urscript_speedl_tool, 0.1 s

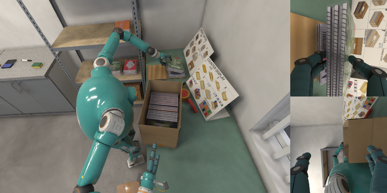R -12 673 219, 28 0 96, 0 100 0, 126, tips 0 -75 146, 12 74 146, -12 74 147. L 148 899 1136, 69 70 17, 71 -71 0, 36, tips 0 31 144, 12 -24 146, -12 -22 146. Base. Camera 1015, -7 78 63, 100 9 0

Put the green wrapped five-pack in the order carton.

speedl(in_tool([0.000, 0.000, 0.000, 0.00, 0.00, 0.00]), a=5) # right
rq_move(1) # right
set_thumb([0.000, 0.000, 0.000]) # right
set_index([0.000, 0.000, 0.000]) # right
set_middle([0.000, 0.000, 0.000]) # right
speedl(in_tool([0.005, 0.139, -0.044, 0.00, 0.00, 0.00]), a=5) # left
rq_move(220) # left
set_thumb([0.000, -0.025, -0.001]) # left
set_index([0.000, 0.020, 0.000]) # left
set_middle([0.000, 0.021, -0.003]) # left
set_base([0.000, 0.000, 0.00])
